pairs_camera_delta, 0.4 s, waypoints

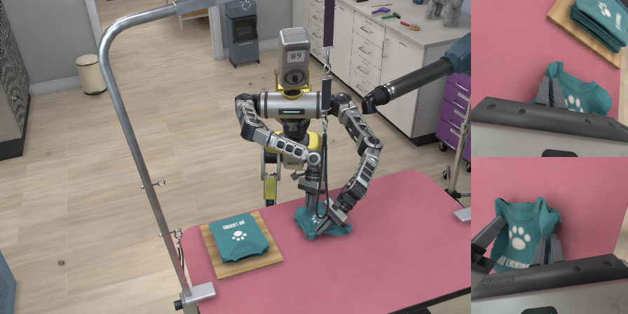R 295 209 1877, -10 99 14, -57 -17 81, 7. L 316 279 1770, -62 75 24, -51 -62 60, 5. Base. Camera 2189, -8 -82 -57

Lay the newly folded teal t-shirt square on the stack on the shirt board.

R: position x=-28 y=-120 z=-58 rotation rx=-4.4 ry=-19.0 rz=-5.1 grip=-1 | L: position x=+8 y=-129 z=-52 rotation rx=-4.0 ry=-19.0 rz=-5.0 grip=-5 | base forward=+0 left=+0 turn_left=+0.0
